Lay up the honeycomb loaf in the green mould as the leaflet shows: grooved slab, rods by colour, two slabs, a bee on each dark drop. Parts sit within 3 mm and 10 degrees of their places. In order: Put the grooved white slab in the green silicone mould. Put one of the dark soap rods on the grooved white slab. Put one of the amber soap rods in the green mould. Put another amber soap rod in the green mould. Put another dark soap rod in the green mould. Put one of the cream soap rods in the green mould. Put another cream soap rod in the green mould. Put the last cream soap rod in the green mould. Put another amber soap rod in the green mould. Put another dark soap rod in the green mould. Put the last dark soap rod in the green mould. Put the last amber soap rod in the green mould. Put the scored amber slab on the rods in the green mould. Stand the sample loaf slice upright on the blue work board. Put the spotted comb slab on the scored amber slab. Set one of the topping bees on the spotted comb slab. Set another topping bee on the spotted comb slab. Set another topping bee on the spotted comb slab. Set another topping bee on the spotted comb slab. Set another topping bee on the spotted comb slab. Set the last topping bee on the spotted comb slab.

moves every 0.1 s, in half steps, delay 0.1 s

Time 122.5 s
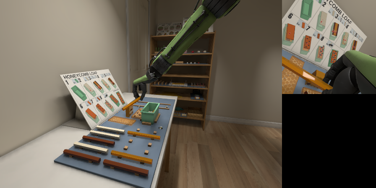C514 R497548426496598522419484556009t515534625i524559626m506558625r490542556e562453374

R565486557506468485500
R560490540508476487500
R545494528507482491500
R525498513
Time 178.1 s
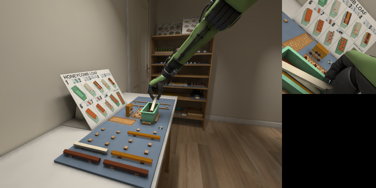C514 R520554439505599514405500531009t515535625i524559626m506559625r490543555e566463375

R497524494511500495500
R497518494508500497500
R497512494506500497500
R497508494504502499500
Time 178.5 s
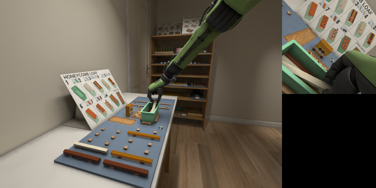C514 R519559438507598521405500531009t515535625i524559626m506559625r490543555e567464374

R497504494504502499500
R497502494
R497500494502502500500
R499500496
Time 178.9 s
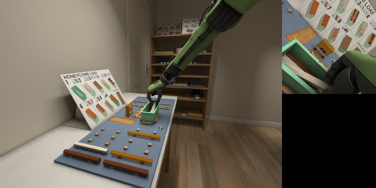C514 R518560437509597523405501532009t515535625i524559626m506559625r490543555e567464375

hold
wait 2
Rt502510497i499494498m500495498
Rt501504499i500498499m500498499
Rt500499500i500501500m500501500
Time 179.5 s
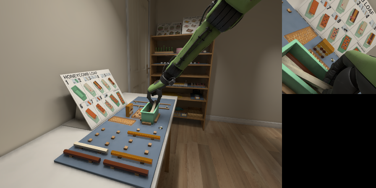C514 R518560436508597524405500532009t514535625i524559626m506559625r490543555e567464374

Rt500498500i500502500m500502500
Rt500497500i500503500m500503500
Rt500496500i500504500m500504500
Ri500504500r500498504
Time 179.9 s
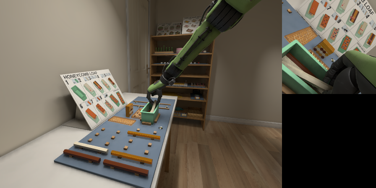C514 R518560436508597523405500532014t514532625i524561626m507562625r490543555e567464374

Rt501498500i500502500r500497506
Rr500497507
Rr500499506
Rr500500504
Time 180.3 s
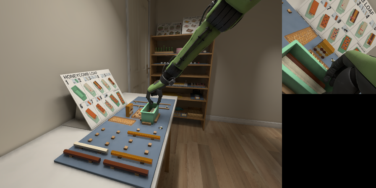C514 R518560436508597523405500532020t515529625i524565626m507565625r490540561e567464374

Rr500500503
hold
hold
R500484502497500496500
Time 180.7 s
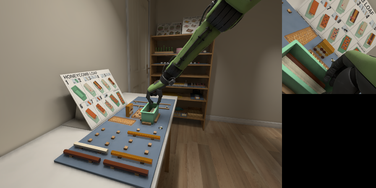C514 R518560436508597524405500532020t515529625i524565626m507565625r490540566e567464374

R494468501493502493500
R470466494492504499500
R445474485493510507500
R424484476496518518500
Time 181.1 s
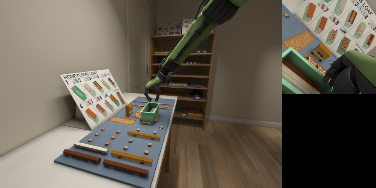C514 R514554435510598519406503534020t515529625i524565626m507565625r490540566e564458376

R413494469497526524500
R410504459498532530500
R415512451498536532500
R427518442498540532500
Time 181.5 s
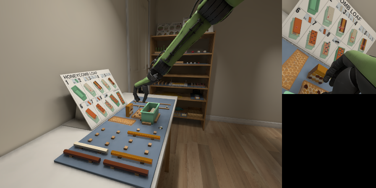C514 R496554428496599516416488553020t515529625i524565626m507565625r490540566e560458375

R433524437496542530500
R442528430495544528500
R447528423493546523500
R450526417492546519500
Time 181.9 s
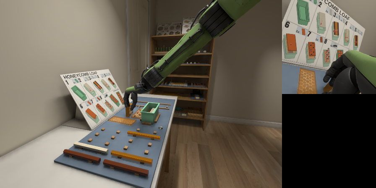C514 R482559414480597516441475577020t515529625i524565626m507565625r490540566e560469371

R455522412490548515500
R461518408487548510500
R464514405485548508500
R468510403483546504500
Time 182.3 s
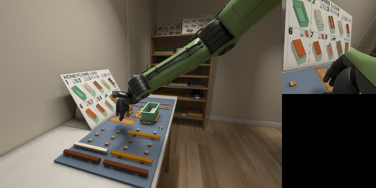C514 R473563394476596516474478594020t515529625i524565626m507565625r490540566e557485361

R472508402482546502500
R474504400482544498500
R478502401480542496500
R482500405483538494500
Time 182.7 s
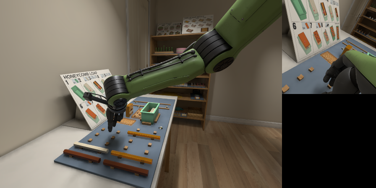C514 R467565373480597510506491599020t515529625i524565626m507565625r490540566e548496347

R486498416485534494500
R490496432487526494500
R492496449491518495500
R496496471
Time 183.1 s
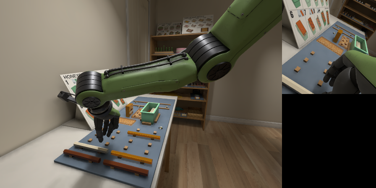C514 R465564356485599504528500596020t515529625i524565626m507565625r490540566e538500335

R499498492498502498500
hold
hold
hold
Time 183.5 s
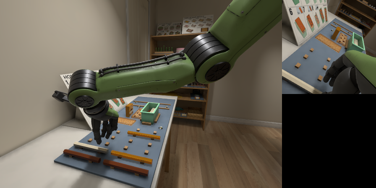C514 R465564354487599503531501595020t515529625i524565626m507565625r490540566e536500332

hold
R498522504498502502500
R495542505496502501500
R498548504494502501500
R498540502496500501500
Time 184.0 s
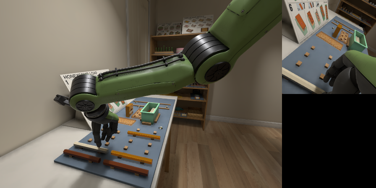C514 R464568354486599501532503595020t515529625i524565626m507565625r490540566e535500331

R500530502496500501500
R502522500
hold
R500504500
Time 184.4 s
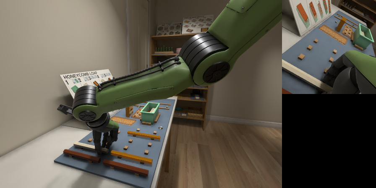C514 R464575355486599498532506595020t515529625i524565626m507565625r490540566e533501328

R500500500500500500500
hold
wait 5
Rt500506500i500494500m500495500
hold
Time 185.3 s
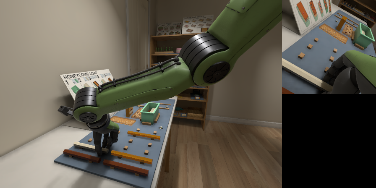C514 R464576354486599498532507595020t515529625i524565626m507565625r490540566e533501328

Rt500507500i500493500m500494500
Ri500498500m500494500
Rt500504499i499497499m500498499
R500500500t501510497i499495498m499497498r500500498
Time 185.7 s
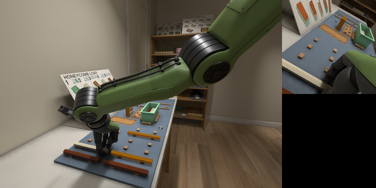C514 R464576355486599498532507595011t515534626i524560626m507560626r490540566e533501328

Rt501514495i498492497m499495497r500500497
Rt501515495m499494497r500500497
R500488500502500500500t501514495m500494497r500500497
R500470500504500499500r500500497
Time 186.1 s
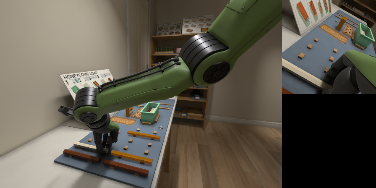C514 R464576355486599498532507595009t515535625i523559626m506560626r490540563e533501328

R502458514508496499500r500500497
R507456539512490501500
R514460566518482502500r500501497
R519466587520474502500
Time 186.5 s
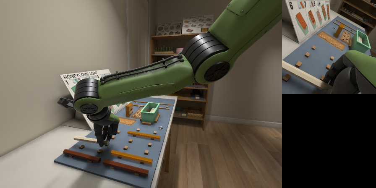C514 R465568359486599503529501596009t515535625i523559626m506560625r490540560e536500333

R524474598522466503500
R526482600522460503500r500501498
R530490600522454501500
R534494599520452500500
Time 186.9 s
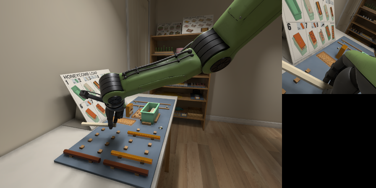C514 R469563379481597515506486599009t515535624i523559626m506560625r490541557e547495348

R538494597516450498500r500502499
R542494596513450494500
R545490594511450489500
R547486591508450487500
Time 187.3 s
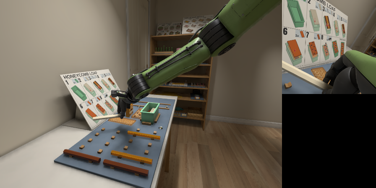C514 R476562400477595519470474592009t515535624i523559626m506560625r490543555e558483363

R547480589502450484500
R550474585500452482500
R553466579497454479500
R557458574495458477500
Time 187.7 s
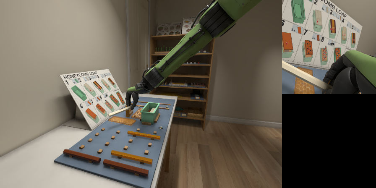C514 R486558419482597515436477573009t515535624i523559626m506560625r490544555e561467372

R560450568495460477500
R561444562495464477500
R562440554495468477500
R559438544495472479500
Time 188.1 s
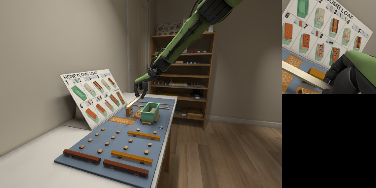C514 R499548435495600508415492551009t515535624i523559626m506560625r490544555e559457375

R550444532496476483500
R540454521498482488500
R527470511497490492500
R512486503499496496500
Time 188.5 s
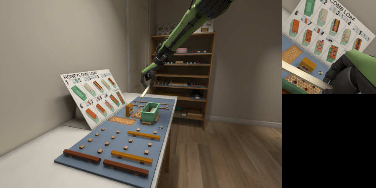C514 R510536443507600506407504535009t515535624i523559626m506560625r490544555e558453376

hold
hold
hold
hold
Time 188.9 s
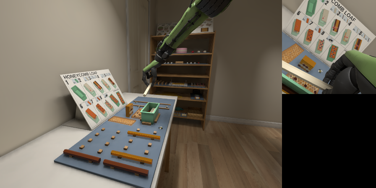C514 R512534443508599506406506534009t515535624i523559626m506560625r490544555e558452376

hold
hold
R498500500
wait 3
R500506500e498508500
R500518500e498520500
R500534500e500534500
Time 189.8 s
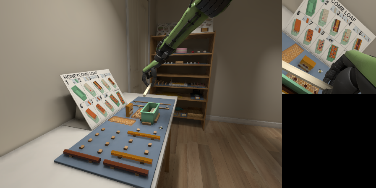C514 R512535443508599506406506534009t515535624i523559626m506560625r490544555e558452376

R500544500e500542500
R500548500e502546500
R500542500e500544500
R500528500e498532500
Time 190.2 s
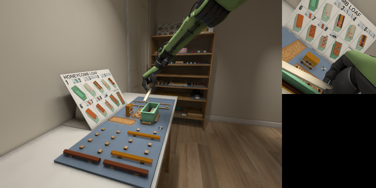C514 R512544443508599506406506534009t515535624i523559626m506560625r490544555e558461376

hold
hold
hold
hold
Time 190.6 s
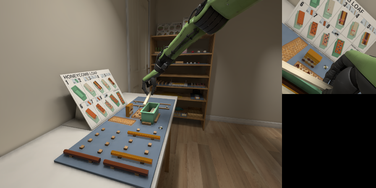C514 R511547443508600506406506534009t515535624i523559626m506560625r490544555e557465376

hold
R503518494501500504500
R503534490503500506500
R503536490506500503500
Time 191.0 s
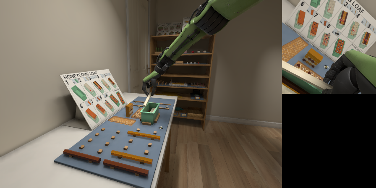C514 R512550442507600506406504534009t515535624i523559626m506560625r490544555e558466376

R501530492510500497500
R497524494511500495500
R497520494511500495500
R497516494508500497500
